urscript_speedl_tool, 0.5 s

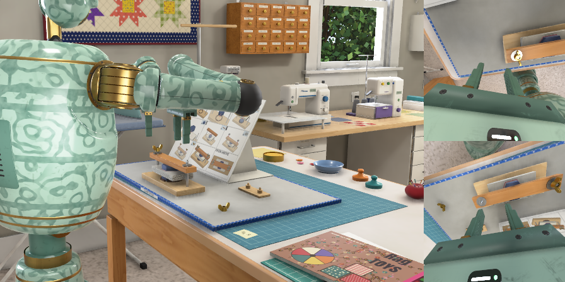R -90 305 1574, 0 100 1, -51 -1 86, 46. L -214 318 1759, 0 100 1, 15 1 -99, 46. Base. Camera 484, 0 20 98, 100 -1 0

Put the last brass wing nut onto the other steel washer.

speedl(in_tool([-0.007, -0.229, 0.079, -0.01, 0.00, 0.25]), a=5) # right
rq_move(147) # right
speedl(in_tool([0.045, 0.100, 0.015, 0.01, 0.00, -0.30]), a=5) # left
rq_move(149) # left
set_base([0.000, 0.000, 0.000])
